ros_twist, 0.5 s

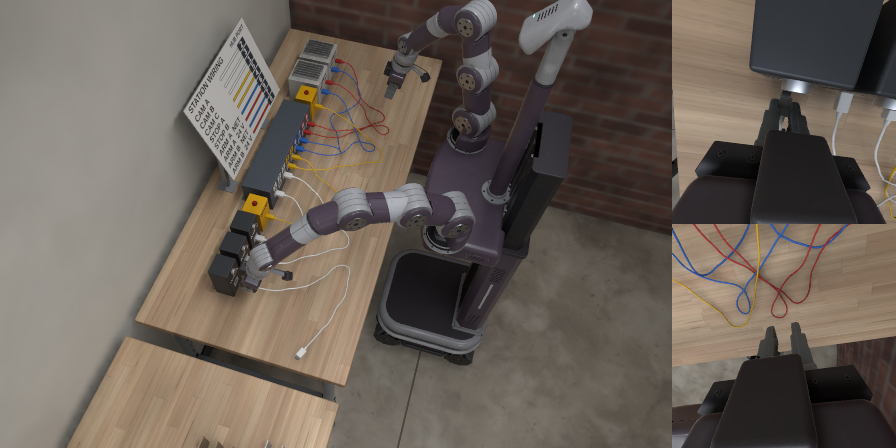R 349 -312 182, 21 0 -98, 0 -100 0, 22. L 585 455 60, 34 0 -94, 0 -100 0, 17. Base. Camera 132 1064 1551, 15 -50 -85, -96 -29 0

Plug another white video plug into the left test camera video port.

right_twist: {linear: {x: 0.000, y: 0.000, z: 0.000}, angular: {x: 0.00, y: 0.00, z: 0.00}}
right_gripper: {position: 0.022}
left_twist: {linear: {x: 0.024, y: -0.002, z: -0.001}, angular: {x: 0.00, y: 0.00, z: 0.00}}
left_gripper: {position: 0.000}
cmd_vel: {linear: {x: 0.000, y: 0.000}, angular: {z: 0.000}}
